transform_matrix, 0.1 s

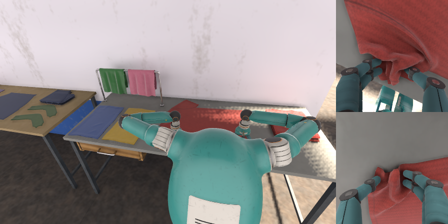R 421 -172 818, 1 1 -100, 0 100 1, 48, tips 0 -34 145, 12 32 146, -12 32 146. L 326 251 818, -5 0 -100, 47 -88 -2, 46, tips 0 34 145, 12 -31 146, -12 -29 146. Base. Camera -534 40 1683, 80 23 -55, 24 -97 -6
right matrix: -1.000 0.002 0.009 0.421 0.002 1.000 0.006 -0.172 -0.009 0.006 -1.000 0.818; gripper: 0.048; thumb: 0.000 -0.034 0.145; index: 0.012 0.032 0.146; middle: -0.012 0.032 0.146
left matrix: 0.881 0.471 -0.048 0.326 0.472 -0.882 0.001 0.251 -0.042 -0.024 -0.999 0.818; gripper: 0.046; thumb: 0.000 0.034 0.145; index: 0.012 -0.031 0.146; middle: -0.012 -0.029 0.146
base: 0.000 0.000 0.000

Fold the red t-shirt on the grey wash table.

right matrix: -1.000 0.002 0.006 0.421 0.002 1.000 0.002 -0.171 -0.006 0.002 -1.000 0.814; gripper: 0.062; thumb: 0.000 -0.040 0.145; index: 0.012 0.039 0.146; middle: -0.012 0.040 0.146
left matrix: 0.880 0.472 -0.055 0.325 0.473 -0.881 0.008 0.253 -0.045 -0.033 -0.998 0.815; gripper: 0.044; thumb: 0.000 0.032 0.146; middle: -0.012 -0.030 0.147
